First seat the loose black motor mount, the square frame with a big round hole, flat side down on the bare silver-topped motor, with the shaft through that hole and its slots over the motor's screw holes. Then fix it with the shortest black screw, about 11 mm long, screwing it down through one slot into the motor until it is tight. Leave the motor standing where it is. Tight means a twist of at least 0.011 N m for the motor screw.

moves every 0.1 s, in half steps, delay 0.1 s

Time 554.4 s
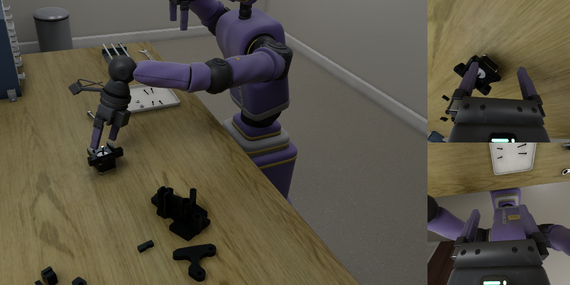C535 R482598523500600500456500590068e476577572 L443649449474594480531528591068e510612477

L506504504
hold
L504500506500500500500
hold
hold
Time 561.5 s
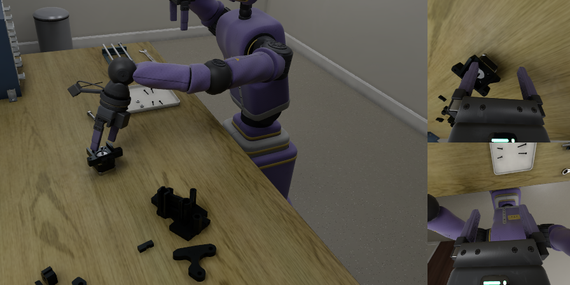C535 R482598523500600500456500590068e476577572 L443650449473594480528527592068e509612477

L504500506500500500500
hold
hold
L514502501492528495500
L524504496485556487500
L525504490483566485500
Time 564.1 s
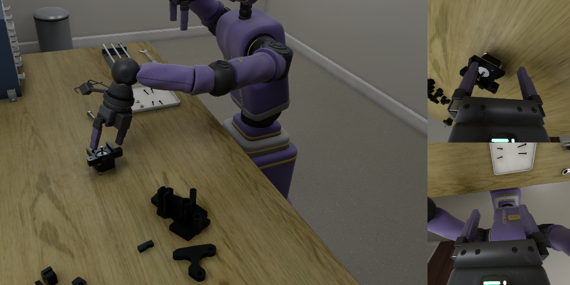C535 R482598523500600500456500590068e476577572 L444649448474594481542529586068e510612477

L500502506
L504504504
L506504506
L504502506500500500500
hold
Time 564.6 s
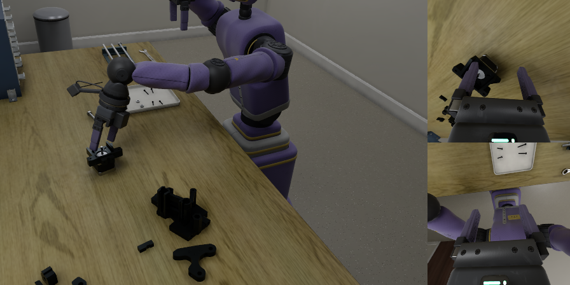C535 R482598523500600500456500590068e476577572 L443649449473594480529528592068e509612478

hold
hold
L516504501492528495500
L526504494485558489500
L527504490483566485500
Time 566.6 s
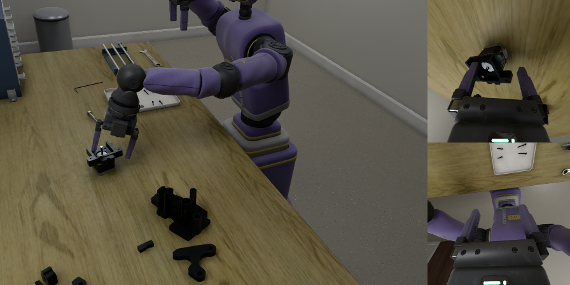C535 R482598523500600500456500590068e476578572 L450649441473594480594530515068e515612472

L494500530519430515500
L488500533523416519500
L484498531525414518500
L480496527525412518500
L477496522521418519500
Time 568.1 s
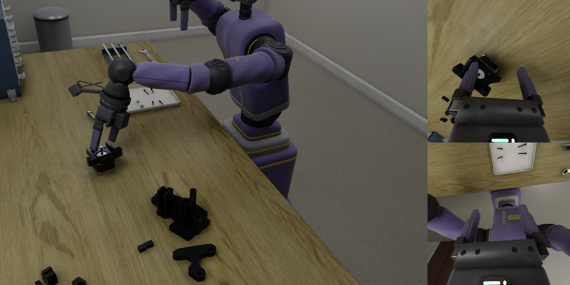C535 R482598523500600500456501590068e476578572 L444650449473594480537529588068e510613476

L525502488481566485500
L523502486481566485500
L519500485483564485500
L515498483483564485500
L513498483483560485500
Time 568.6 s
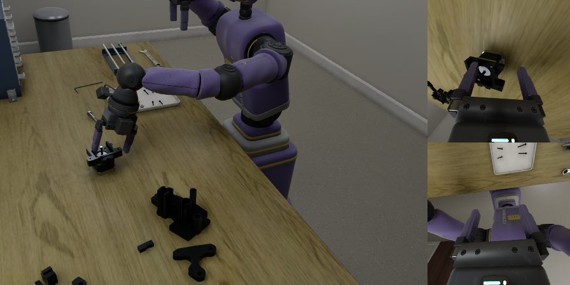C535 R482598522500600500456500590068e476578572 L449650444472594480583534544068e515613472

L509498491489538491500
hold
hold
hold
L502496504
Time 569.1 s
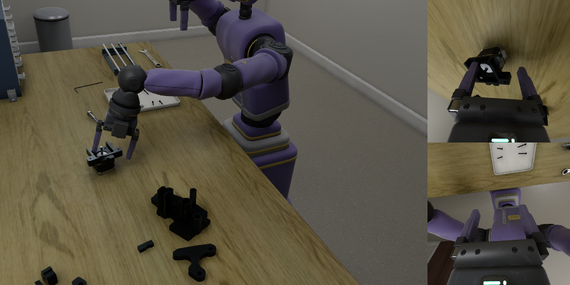C535 R482598523500600500456501590068e476578572 L450650441473594481594530515068e515613472

L502494504
L502492504
L503492508500494502500
L499496520509462507500
L496500530519430515500
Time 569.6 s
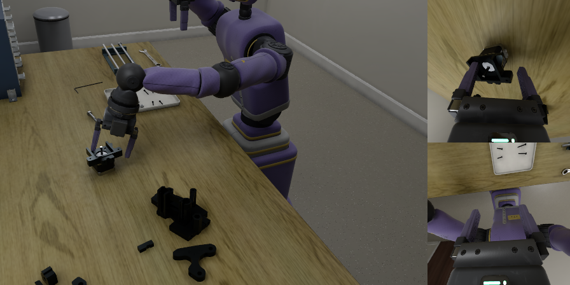C535 R482598523500600500456500590068e476578572 L450649441473594481594530517068e514612473

L488500533523416519500
L484498529525414518500
L478496528525412518500
L477496524523418519500
L489498515513450511500
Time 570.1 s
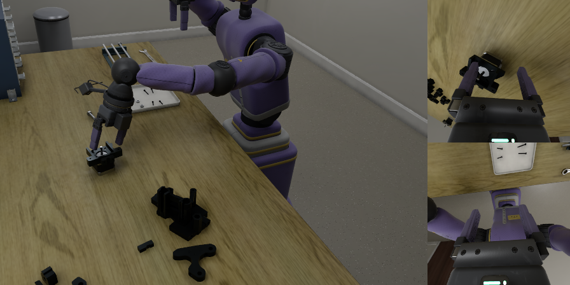C535 R482598523500600500456500590068e476578572 L445649448474594481549530582068e511612476

L500502506
L506504504
L506504504
L504502506
hold
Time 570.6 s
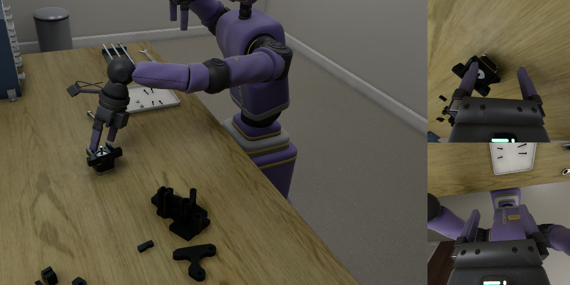C535 R482598523500600500456500590068e476577572 L443650449473594480528527592068e508612478

hold
L514502501494528494500
L524504496485556489500
L527504490481566487500e523500480
L525502488481566485500
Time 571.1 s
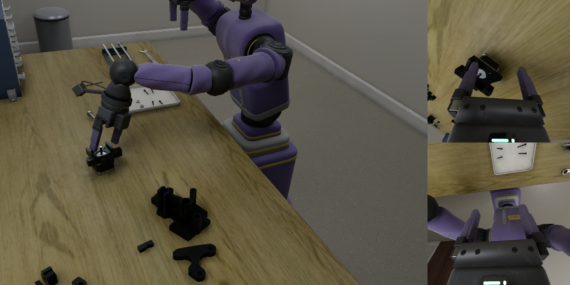C535 R482598523500600500456501590068e476577572 L445650447473594480553532578068e513612474

L523502486483566485500
L521500485483566485500
L517498483481564485500
L513498483483558485500
L509498491489536491500
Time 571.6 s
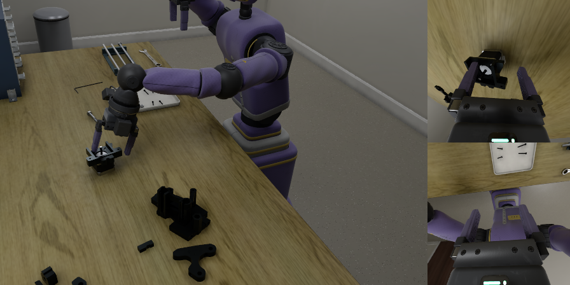C535 R482598523500600500456501590068e476577572 L449650443472594480589533531068e515612472

L506498502496512496500
hold
L504500506
hold
L502496504
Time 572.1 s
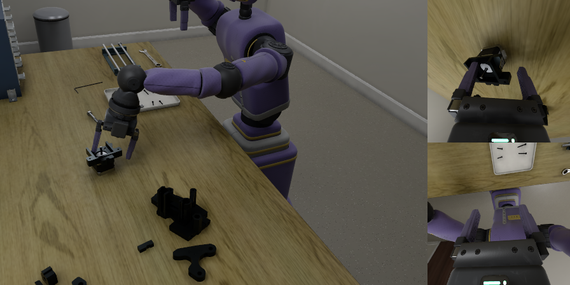C535 R482598523500600500456500590068e476577572 L450650441473594480594530515068e515612472

L502494504
L502492506
L503492508500494502500
L501496518511464507500
L494500530519430515500
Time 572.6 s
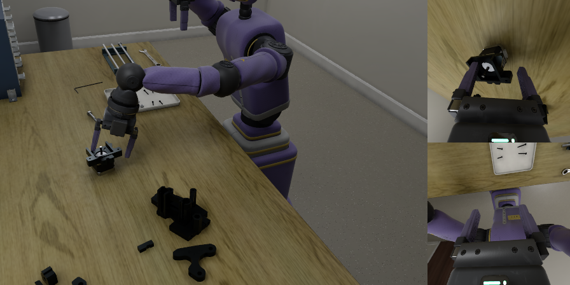C535 R482598523500600500456500590068e476577572 L449649441473594480593531521068e514611473

L488500533523416519500
L484498531525414518500
L480496527525412518500
L479496521521418519500
L489498513513450511500
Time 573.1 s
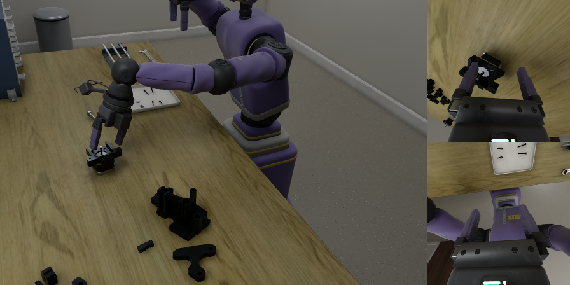C535 R482598523500600500456500590068e476577572 L445649448474595481549530581068e511611476

L501502508
L504504506
L506504504
hold
hold
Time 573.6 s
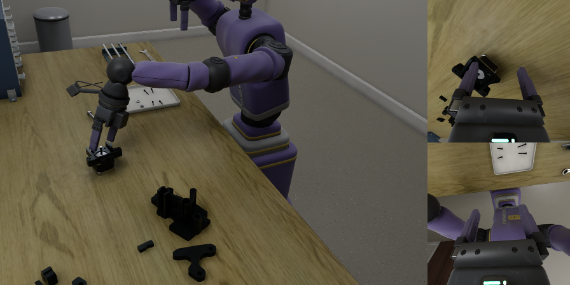C535 R482598523500600500456500590068e476577572 L443650449473594480529527592068e508612478

L516504501492528495500
L526504494485556489500
L527504490483564485500
L525504488481566485500
L521502487481566485500
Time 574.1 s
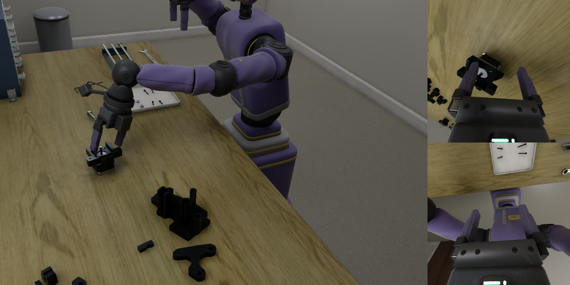C535 R482598523500600500456500590068e476577572 L447650446473594480564533570068e514612473

L519500485483564485500
L517498483483564485500
L513498485483560485500
L509498491489538491500
hold
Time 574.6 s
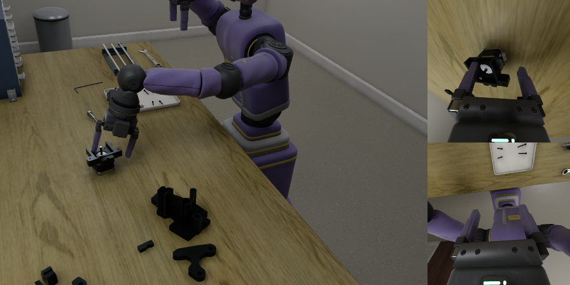C535 R482598523500600500456500590068e476577572 L450650441473594481593531520068e515612472

hold
L504500506
hold
L502496504
L502494504
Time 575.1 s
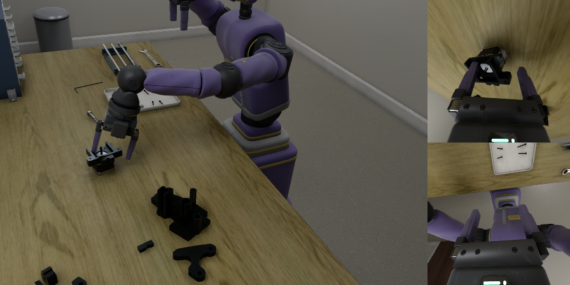C535 R482598523500600500456500590068e476577572 L450650441473594481594530514068e514612473

L502492506
L503492508500494502500
L501496518509464507500
L496500528519430515500
L488500533523416519500
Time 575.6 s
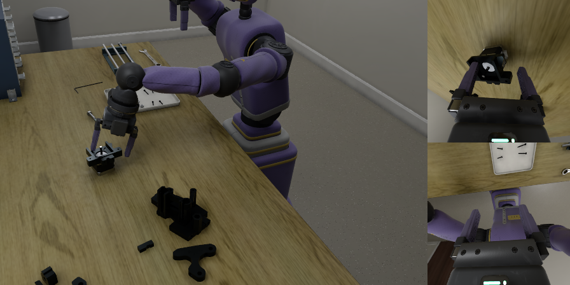C535 R482598523500600500456500590068e476577572 L449649442473594480588532534068e514612473

L482498533525412518500
L480496527525412518500
L479496521521420519500
L489498515513450511500
L501502508
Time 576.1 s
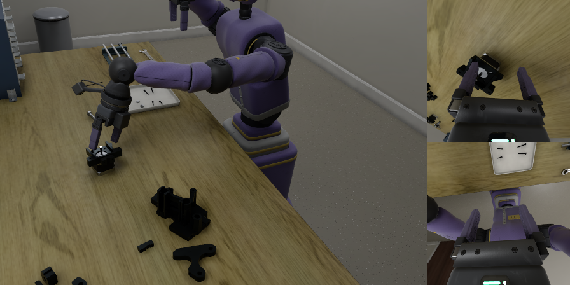C535 R482598523500600500456500590068e476577572 L443649448473594480536529589068e509611477

L504504506
L506504504
hold
L506502506
hold
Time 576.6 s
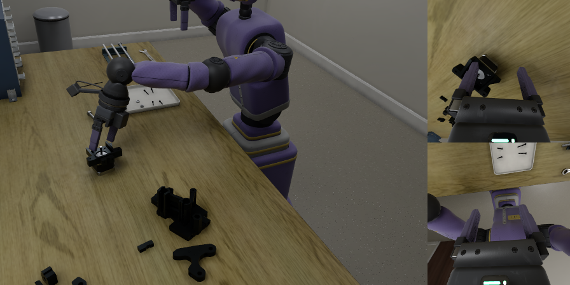C535 R482598523500600500456501590068e476577572 L443650449473594480529528592068e508612478

hold
L514502501494526494500
L524504494485554489500
L527504490483564487500
L525502488483564485500
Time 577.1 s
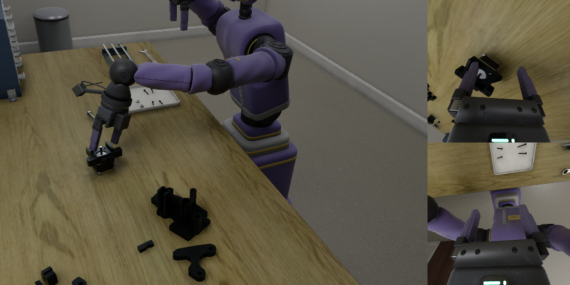C535 R482598523500600500456501590068e476577572 L445650447473594480553532578068e513612474

L523502486481566485500
L519500485481566485500
L517500483481564485500
L513498483483560485500
L509498491489538491500
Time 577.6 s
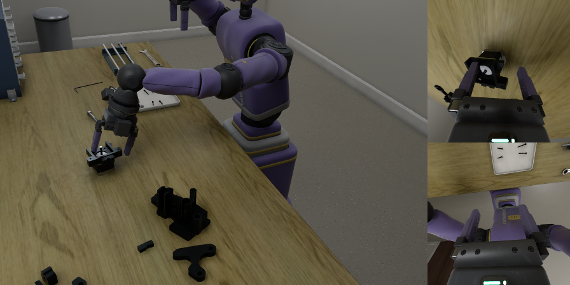C535 R482598523500600500456501590068e476577572 L450650442472594480591532526068e515612472

hold
L504500506500500498500
hold
hold
L502496506
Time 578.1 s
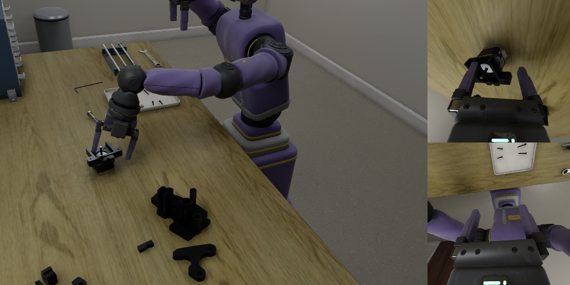C535 R482598523500600500456500590068e476577572 L450650441473594480594530515068e515612472

L502494504
L502492504
L505492508502494502500
L501494520511462507500
L494498530519430515500
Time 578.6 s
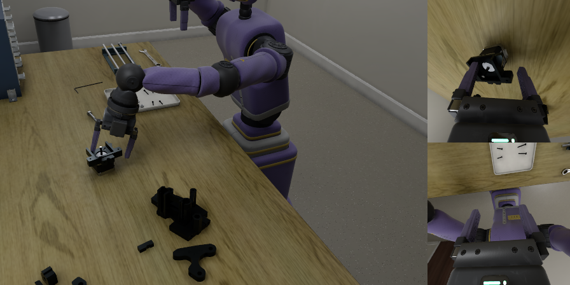C535 R482598523500600500456500590068e476577572 L450649441473594481594530517068e514611473

L488500533523416519500
L484500531523414519500
L480498527523412519500
L479496521523418519500
L487498513515450511500
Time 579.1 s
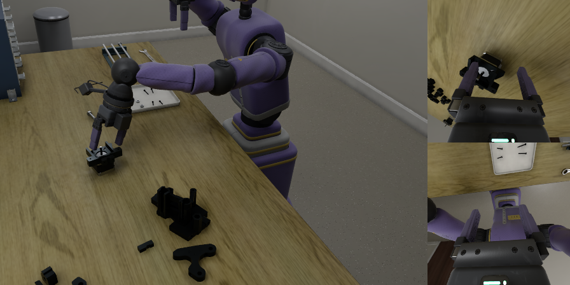C535 R482598523500600500456500590068e476577572 L444649448473594480542530586068e509611477

L499502508504484504500
L506504506
L508504503
hold
hold
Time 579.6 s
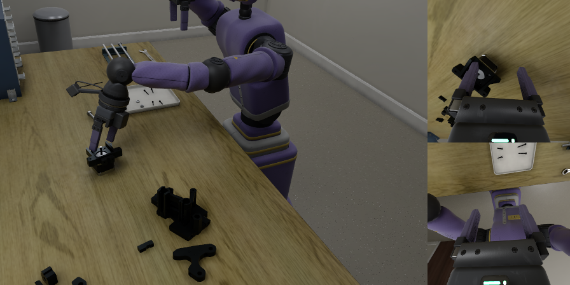C535 R482598523500600500456500590068e476577572 L443650449473594480528527592068e508612478

L514504501492526495500
L524504496485552489500
L526504492483564487500
L525502488483566485500
L523502486481566485500
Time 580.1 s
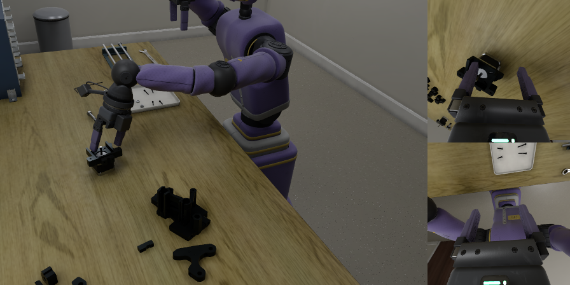C535 R482598522500600500456500590068e476577572 L446650446472594480562533571068e513612473

L519500487481564485500
L517500485481564485500
L513498483483560485500
L509498491489538491500
hold
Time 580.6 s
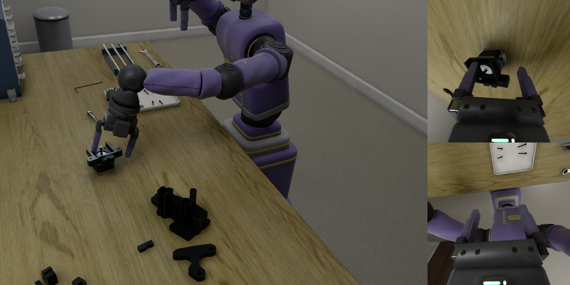C535 R482598523500600500456500590068e476577572 L450650441473594480592532522068e515612472

L504500504500502498500
hold
hold
L502496504
L502494502
